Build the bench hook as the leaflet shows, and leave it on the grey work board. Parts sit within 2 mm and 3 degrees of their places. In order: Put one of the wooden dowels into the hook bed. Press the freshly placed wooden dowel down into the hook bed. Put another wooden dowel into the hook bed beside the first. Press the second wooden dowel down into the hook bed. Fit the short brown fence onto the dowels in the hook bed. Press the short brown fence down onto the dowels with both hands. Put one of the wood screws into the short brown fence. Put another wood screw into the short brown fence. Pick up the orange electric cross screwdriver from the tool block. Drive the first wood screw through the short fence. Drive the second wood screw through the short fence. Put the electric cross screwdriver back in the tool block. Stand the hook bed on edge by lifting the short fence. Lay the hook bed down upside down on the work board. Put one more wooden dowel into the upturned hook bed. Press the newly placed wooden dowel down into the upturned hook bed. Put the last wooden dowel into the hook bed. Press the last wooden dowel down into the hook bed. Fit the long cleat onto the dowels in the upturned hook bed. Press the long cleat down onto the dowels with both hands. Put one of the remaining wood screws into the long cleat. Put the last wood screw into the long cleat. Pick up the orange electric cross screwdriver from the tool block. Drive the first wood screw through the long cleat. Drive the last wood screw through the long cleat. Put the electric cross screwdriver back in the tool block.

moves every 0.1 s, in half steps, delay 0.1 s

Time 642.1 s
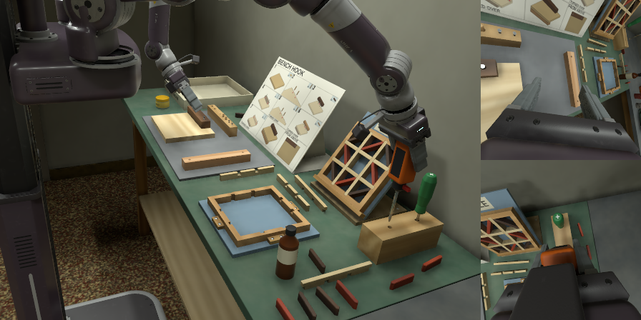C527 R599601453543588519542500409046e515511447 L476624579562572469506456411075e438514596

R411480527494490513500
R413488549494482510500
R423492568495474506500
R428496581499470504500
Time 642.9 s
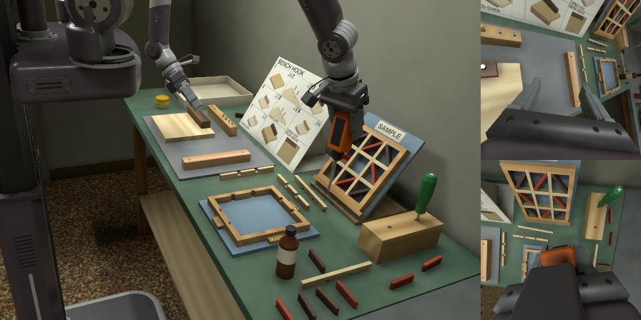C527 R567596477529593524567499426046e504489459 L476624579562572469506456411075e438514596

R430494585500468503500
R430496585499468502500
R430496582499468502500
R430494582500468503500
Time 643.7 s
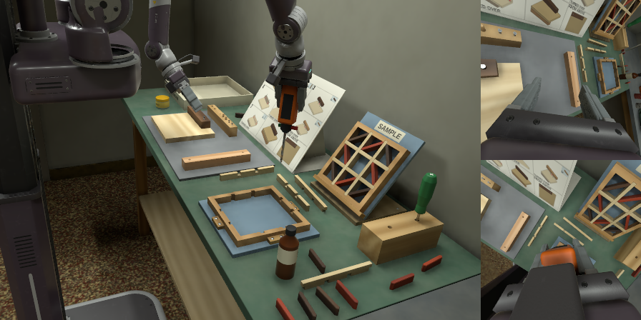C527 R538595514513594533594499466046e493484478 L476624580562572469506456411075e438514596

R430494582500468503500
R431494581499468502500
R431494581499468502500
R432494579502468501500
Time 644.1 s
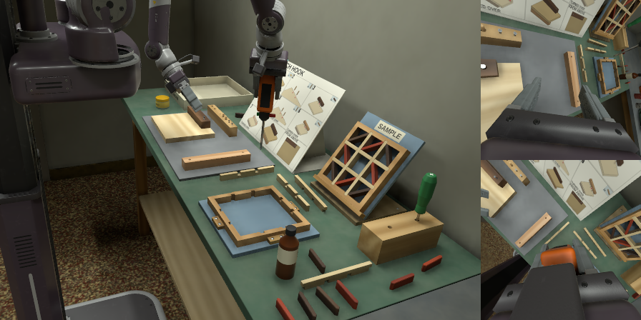C527 R523594532504594533599500489046e487483489 L476624580562572469506456411075e438514596

R435494573502470501500
R449494556500478500500
R466494537500486500500
R483496517502492501500
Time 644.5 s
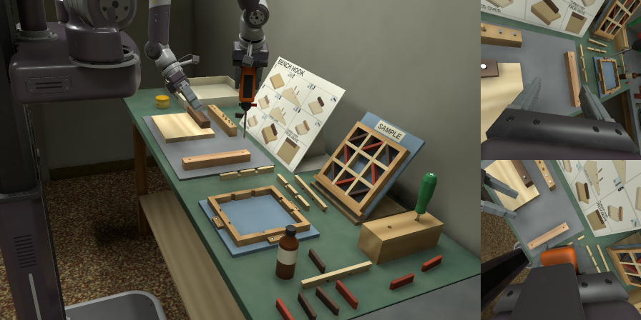C527 R510594548497594533599500510046e481484498 L475624580562572469506455411075e438514596

hold
hold
hold
hold
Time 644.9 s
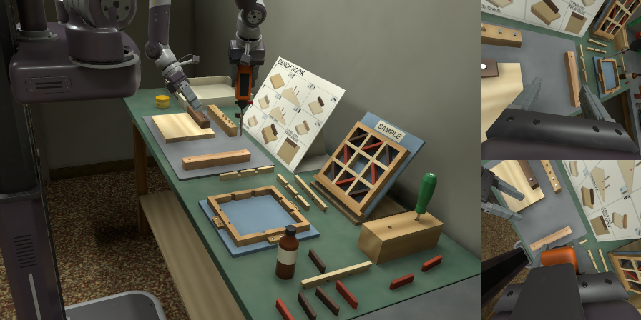C527 R508594551495594533599500514046e481485499 L476624580562572469506455411075e438514596

hold
hold
hold
hold
B500502499
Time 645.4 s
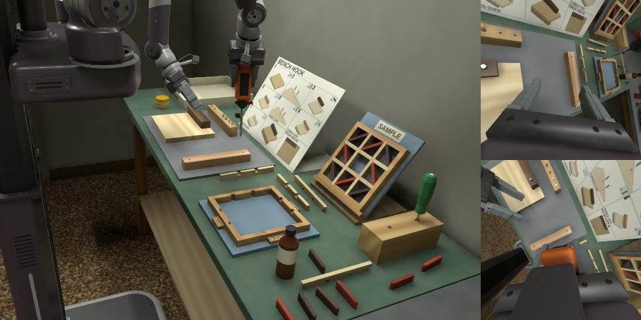C527 R508594551495594533599500514046e481485499 L475624580562572468506455411075e438514596

B499508497
B498517495
B496525492
B495533489
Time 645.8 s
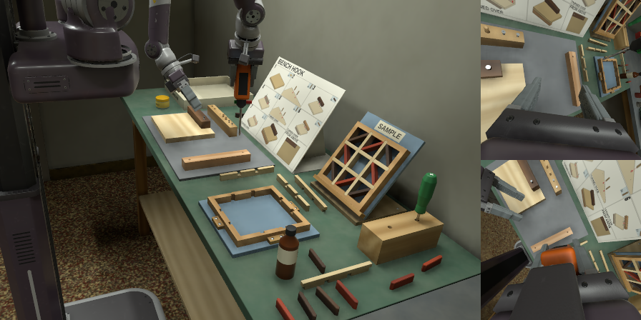C527 R507594553495594534599501512046e479485502 L474624582561572468505456410075e437514599

R495496503 B495541487
B494548485
B493553483
B493557481
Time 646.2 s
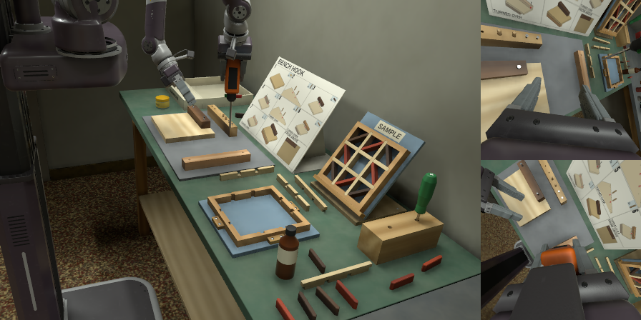C527 R499594566497594534600500508046e470485514 L468624597560572465502456410075e432514613

B492561480
B492563480
B492564480
B492565479
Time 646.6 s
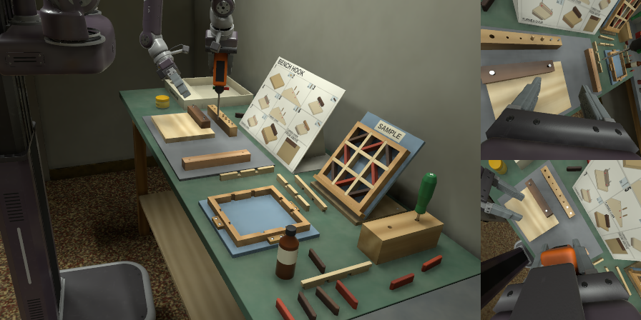C527 R489594584499594534600500502046e458485533 L460624617558572462496455411075e426514635

B492564479
B492561480
B493557482
B494552484
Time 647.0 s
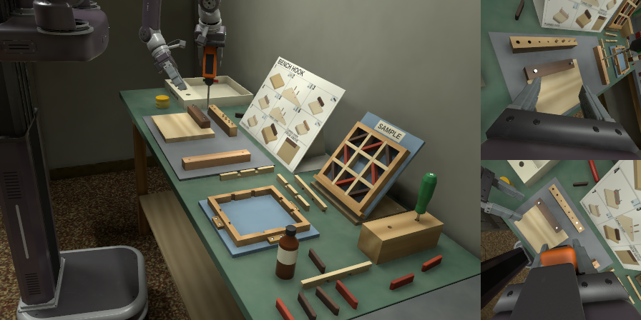C527 R481594603501594534600500496046e446485555 L454625638555572458490455411075e420514658

B494546485
B495540487
B496533489
B496525492
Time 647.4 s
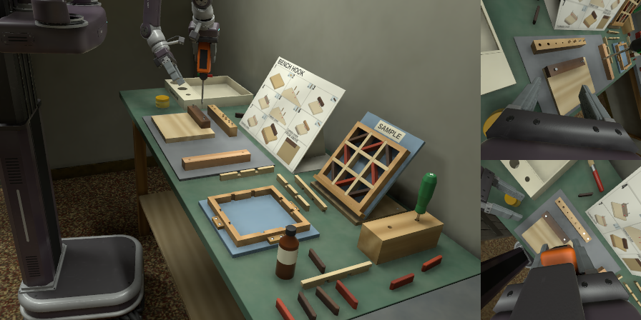C527 R476594617503594534600500491046e438485571 L450624652553572455486455412075e418514675

B497516495
B499508497
hold
hold
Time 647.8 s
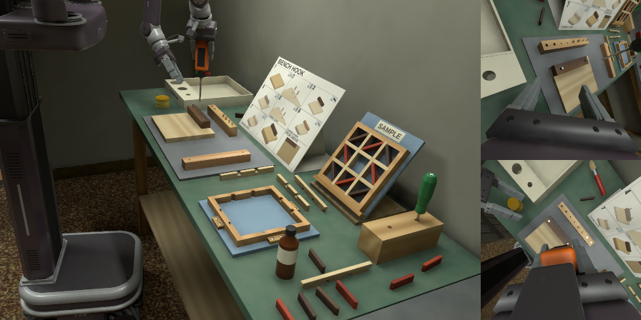C527 R474594621503594534599500490046e436485577 L449624657553572455485455412075e417514682

hold
hold
hold
hold
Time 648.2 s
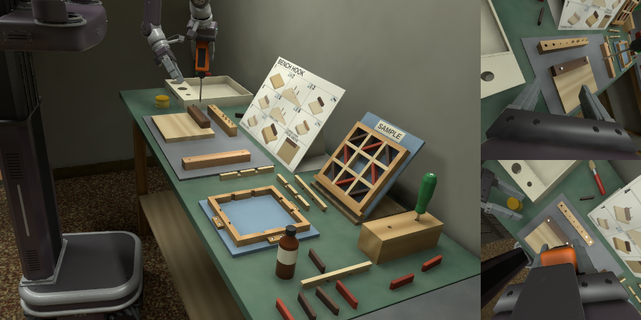C527 R474594621503594534599500490046e435485577 L449624657553572455485455412075e417514682

hold
hold
R493500510503500499500
R486504529505500498500
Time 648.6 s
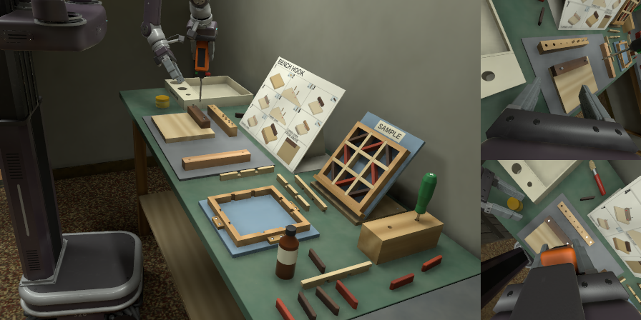C527 R474594621503594534599500490046e435485577 L449624657553572455485455412075e417514682

R478508552508500497500
R473510571512500499500
R466514579514500498500
R467516578514500498500
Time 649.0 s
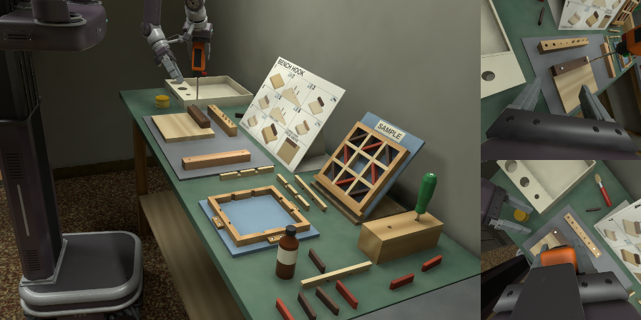C527 R469597634504591540599500490046e433488582 L449624657553572455485455412075e417514682

R473518562512500499500
R483518543510500498500
R489516521
R496512504
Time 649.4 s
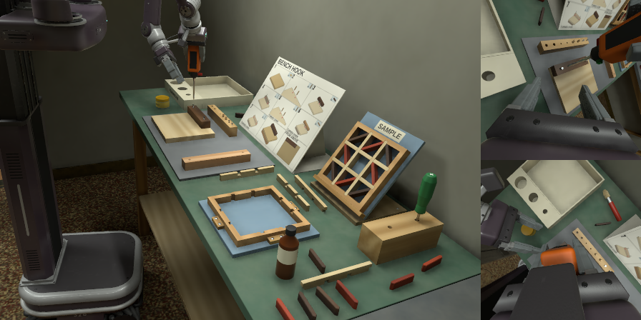C527 R465602647505588547599500490046e430495589 L449624657553572455485455412075e417514682

R496504498
hold
hold
hold
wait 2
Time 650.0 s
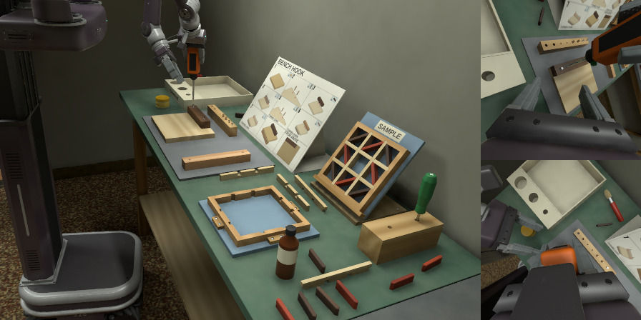C527 R464604647505588547599500490046e430497589 L449624657553572455485455412075e417514682

hold
R499498497
R499500497
R498504495502500501500
R498508495
R498510495
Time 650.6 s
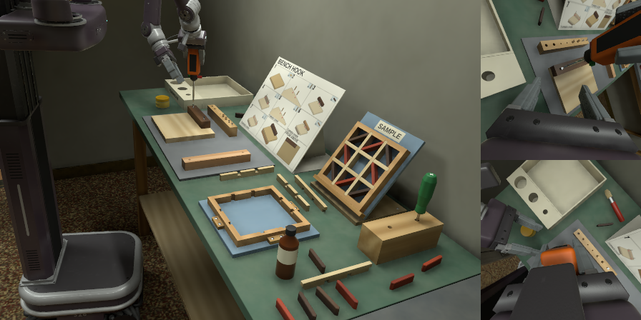C527 R464605647505588548599500490046e431498589 L449624657553572455485455412075e417514682

R497510496
R497510496
R497512496
R496514494
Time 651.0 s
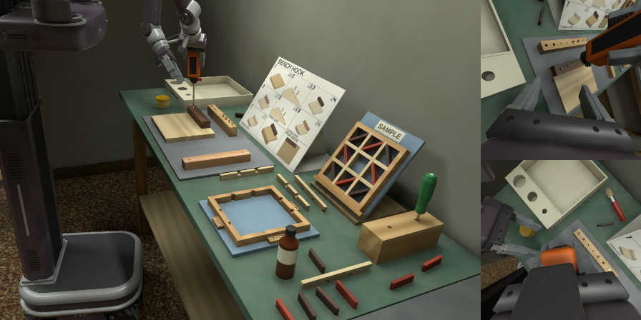C527 R465607647505588548599500490046e431501589 L449624657553572455485455412075e417514682

R496516496500500500500
R497518496
hold
hold
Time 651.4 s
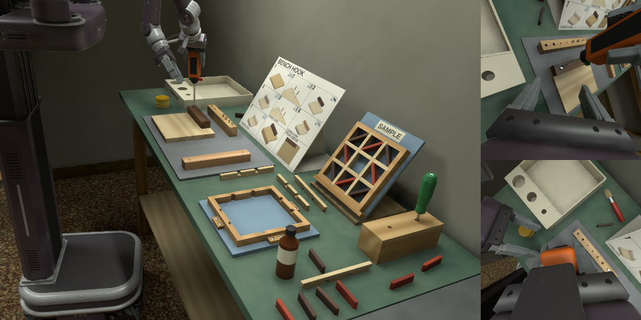C527 R465607647506587548599499490046e431501589 L449624657553572455485456412075e417514682

hold
hold
hold
hold
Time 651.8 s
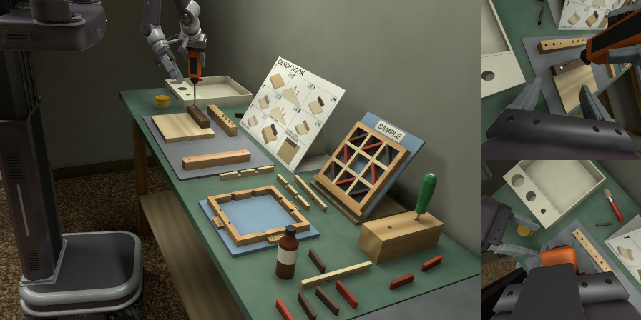C527 R465607647506588547599499490046e431501590 L449624657553572455485456412075e417514682

R497506501
R494508499
hold
hold
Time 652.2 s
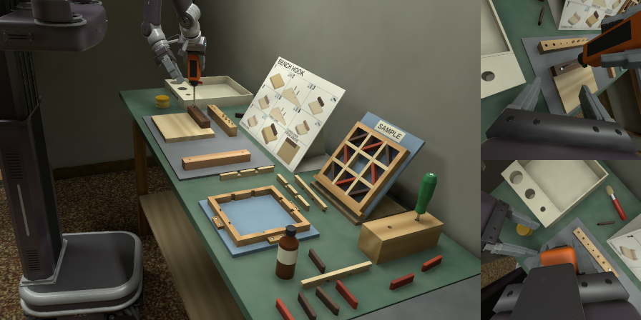C527 R465610647506588547599499490046e431503590 L449624657553572455485455412075e417514682

R496500500
hold
hold
hold
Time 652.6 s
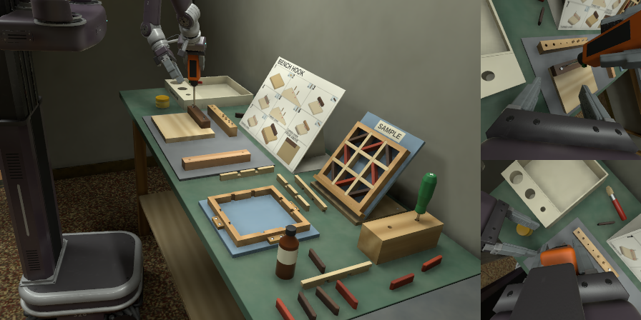C527 R465610647506588547599499490046e431503590 L449624657553572455485455412075e417514682

hold
hold
hold
R496494498
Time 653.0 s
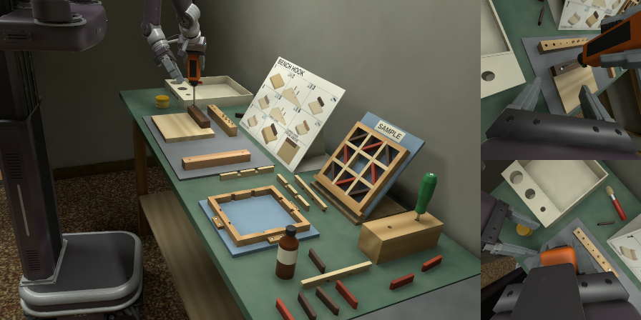C527 R465610647506588547599499490046e431503590 L449624657553572455485455412075e417514682

R496486498
R496472500
R494466499
R493470496
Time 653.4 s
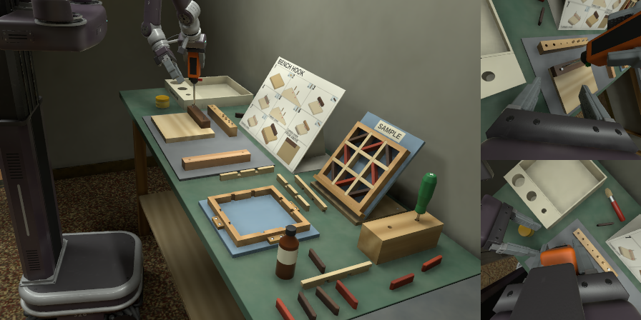C527 R464606647505588548599500490046e431501589 L449624657553572455485455412075e417514682

R497478496
hold
R499496497
hold
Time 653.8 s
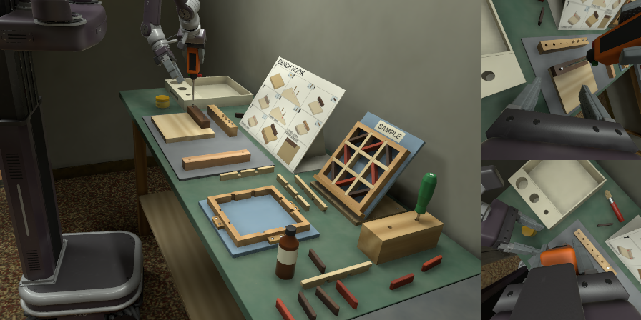C527 R464603647505588548599500490046e430497589 L449624657553572455485455412075e417514682

hold
hold
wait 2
R497500496
R497502496
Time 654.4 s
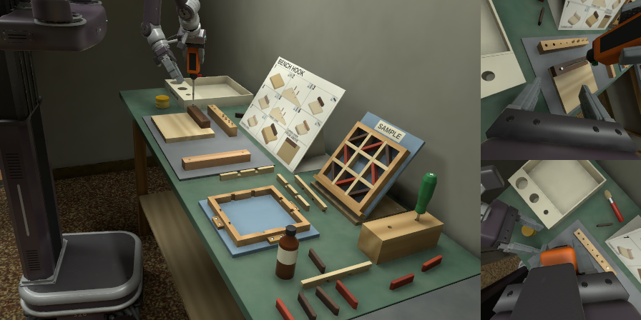C527 R464603647505588548599500490046e430497589 L449624657553572455485455412075e417514682

R497506496
R496510494498500499500
R496510494
R497510496
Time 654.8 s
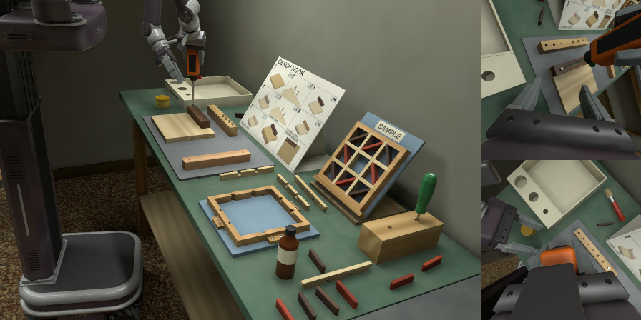C527 R464605647505588547599500490046e430499589 L449624657553572455485455412075e417514682

R498510499
R499510497
R497514496
R497516496
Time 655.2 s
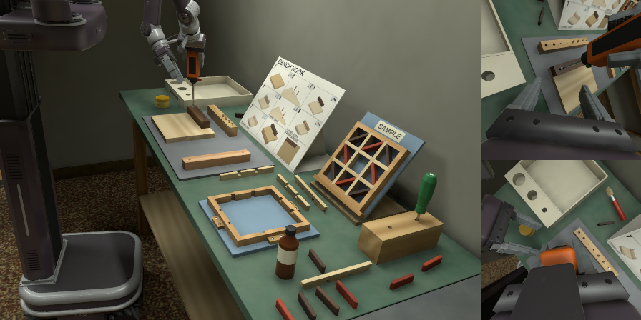C527 R464607647505588547599500490046e431500590 L449624657553572455485455412075e417514682

hold
hold
R498518499
hold
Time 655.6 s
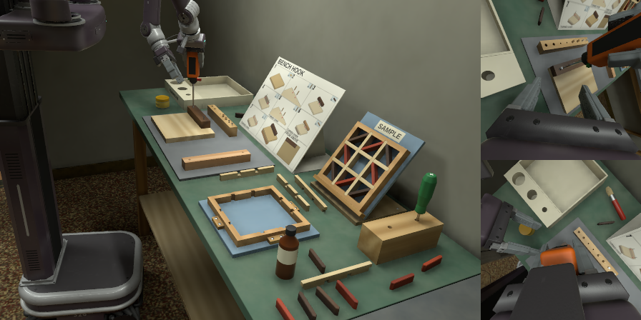C527 R464607647505588547599500490046e431501590 L449624657553572455485456412075e417514682

hold
R498520499
hold
R499500497
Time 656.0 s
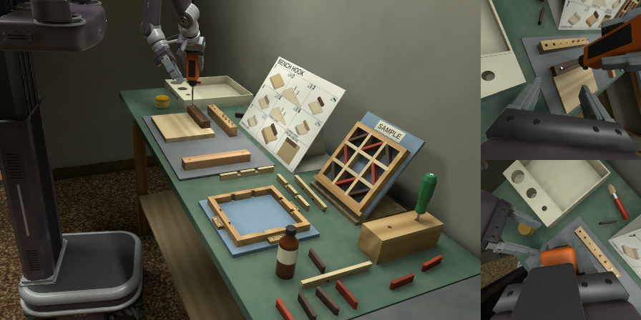C527 R464610647504588547599500490046e431503590 L449625657553572455485455412075e417514682

hold
hold
R500502500
hold
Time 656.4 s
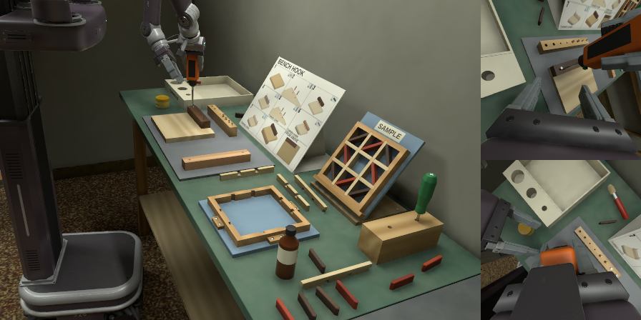C527 R463610646505588547599500490046e431503590 L449624657553572455485455412075e417514682

hold
hold
hold
hold
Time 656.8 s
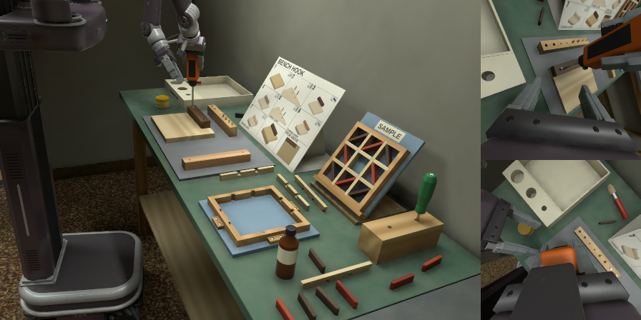C527 R464610647505588547599500490046e431503590 L449624657553572455485455412075e417514682

hold
hold
R499494497
R499486497
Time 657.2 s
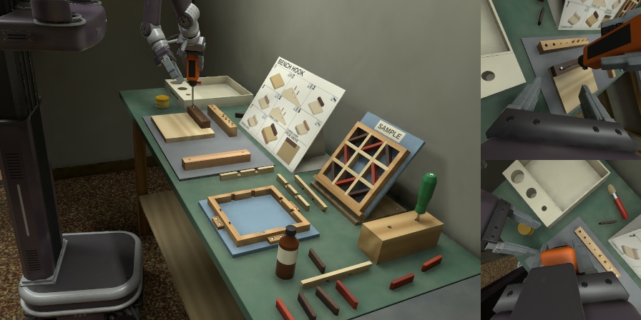C527 R464610647505588547599500490046e431503590 L449624657553572455485455412075e417514682

R500472500503500499500
R501464498
R503470499504498502500
R502482496
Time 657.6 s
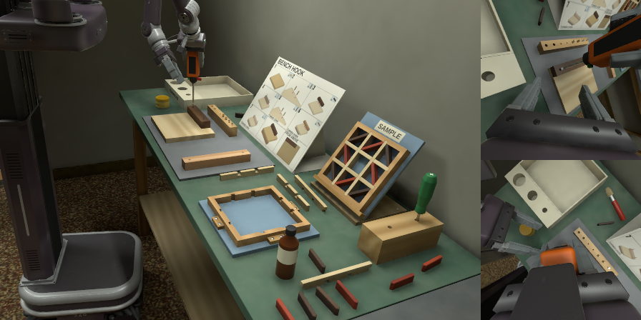C527 R464605647505588548599500490046e430499589 L449624657553572455485455412075e417514682

R502490496
hold
hold
hold
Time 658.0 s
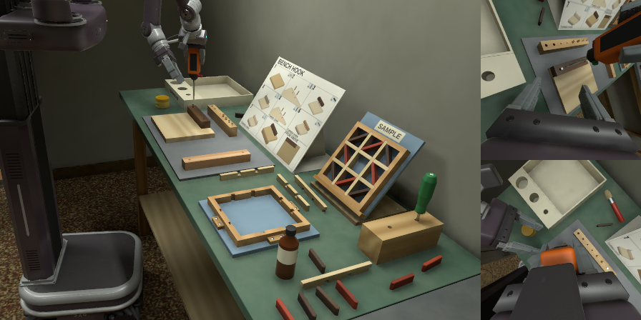C527 R465604647504587548600501491046e431498588 L449624657553572455485455412075e417514682

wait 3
R496498498
R495502502
R494506504
R494508504
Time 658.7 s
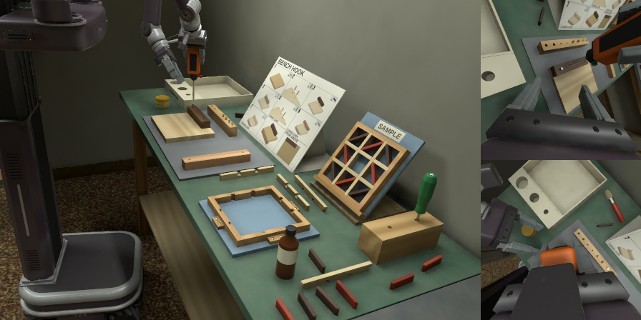C527 R464604647504587548600501491046e431499589 L449624657553572455485455412075e417514682

R496508500
R496510498
R497510496
R497510496
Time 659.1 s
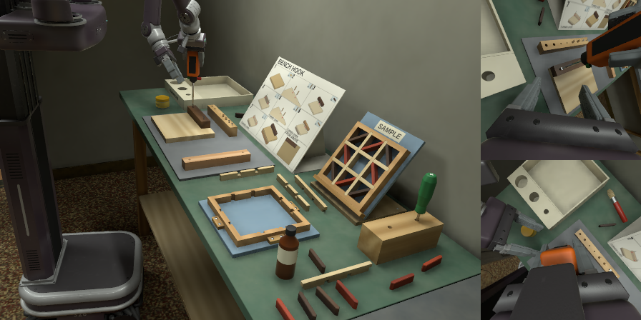C527 R464607648504588548600501490046e431501590 L449624657553572455485455412075e417514682

R497514496
R497516496
R497518496500500500500
hold
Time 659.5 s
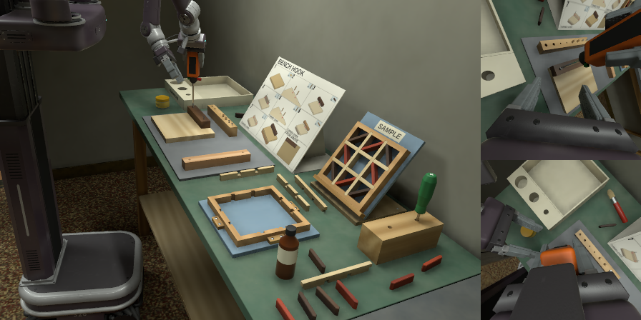C527 R464607648504587549600500490046e431502590 L449624657553572455485456412075e417514682

hold
hold
hold
hold
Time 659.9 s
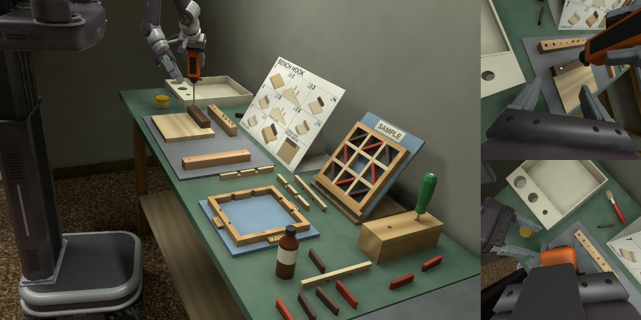C527 R464607648505587549600499490046e431502590 L449624657553572455485456412075e417514682

R491518495
hold
R493508496
hold
